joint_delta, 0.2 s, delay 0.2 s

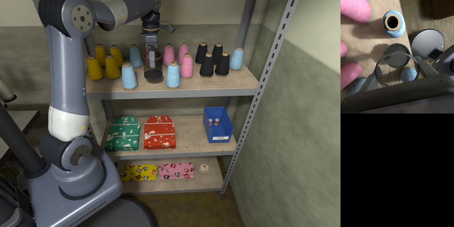R joints -21 27 60 0 93 57, 506 170 1155, -1 0 -100, -59 -80 0, 85. Torso joints 501. Camera 69 -482 1501, 49 59 -64, 77 -64 0

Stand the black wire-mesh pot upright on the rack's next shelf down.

R554387637500477447492
